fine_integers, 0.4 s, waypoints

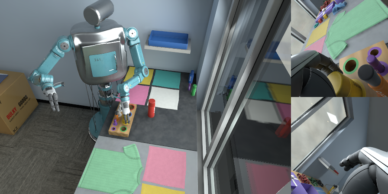R 558 -350 383, 74 7 -67, 66 6 74, 96, tips 15 -12 123, 21 106 124, 4 106 125. L 490 46 78, -1 0 -100, -100 7 1, 58, tips 15 -10 124, 21 -83 125, 4 -84 125. Base. Camera 1444 -196 1193, -68 28 -68, 36 93 2
55777,-34983,38337,16545,18119,8069,9600,1507,-1207,12306,2121,10566,12424,405,10634,12532,49029,4644,7773,21332,-22991,-121,5804,1493,-1031,12446,2128,-8308,12527,416,-8364,12549,0,0,0

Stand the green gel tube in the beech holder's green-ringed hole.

55778,-34984,38336,16545,18118,8069,9600,1500,-1198,12308,2123,10560,12426,403,10630,12534,49375,4957,11957,21497,-22849,-94,5808,1493,-1050,12448,2123,-8285,12522,421,-8336,12550,-8,1,0
